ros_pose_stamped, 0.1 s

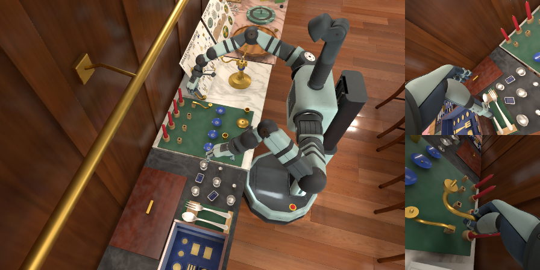R 636 -163 123, 1 0 -100, 50 87 0, 0, tips 13 41 103, 20 40 105, 4 36 101, -9 37 47. L 424 368 355, 0 0 -100, -100 -1 0, 81, tips 13 10 103, 18 -89 104, 3 -89 105, -11 -90 102. Base. Camera 395 924 1344, 10 -55 -83, -99 -15 -2
right_pose: {position: {x: 0.6355, y: -0.1631, z: 0.1233}, orientation: {x: 0.258, y: 0.966, z: 0.001, w: 0.003}}
right_gripper: {position: 0.0000}
right_thumb: {thumb_x: 0.0133, thumb_y: 0.0405, thumb_z: 0.1027}
right_index: {index_x: 0.0200, index_y: 0.0402, index_z: 0.1048}
right_middle: {middle_x: 0.0045, middle_y: 0.0361, middle_z: 0.1014}
right_ring: {ring_x: -0.0089, ring_y: 0.0366, ring_z: 0.0469}
left_pose: {position: {x: 0.4244, y: 0.3679, z: 0.3547}, orientation: {x: -0.709, y: 0.705, z: 0.002, w: 0.001}}
left_gripper: {position: 0.0806}
left_thumb: {thumb_x: 0.0126, thumb_y: 0.0103, thumb_z: 0.1033}
left_index: {index_x: 0.0177, index_y: -0.0890, index_z: 0.1043}
left_middle: {middle_x: 0.0034, middle_y: -0.0895, middle_z: 0.1053}
left_ring: {ring_x: -0.0105, ring_y: -0.0901, ring_z: 0.1021}
base: {forward: 0.0000, left: 0.0000, turn_left: 0.000}

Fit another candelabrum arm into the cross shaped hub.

right_pose: {position: {x: 0.6351, y: -0.1627, z: 0.1238}, orientation: {x: 0.258, y: 0.966, z: 0.000, w: 0.003}}
right_thumb: {thumb_x: 0.0153, thumb_y: 0.0655, thumb_z: 0.0877}
right_index: {index_x: 0.0143, index_y: 0.0242, index_z: 0.0959}
right_middle: {middle_x: 0.0032, middle_y: 0.0275, middle_z: 0.0964}
right_ring: {ring_x: -0.0089, ring_y: 0.0365, ring_z: 0.0468}
left_pose: {position: {x: 0.4239, y: 0.3682, z: 0.3548}, orientation: {x: -0.709, y: 0.705, z: 0.000, w: 0.001}}
base: {forward: -0.0006, left: -0.0016, turn_left: -0.035}
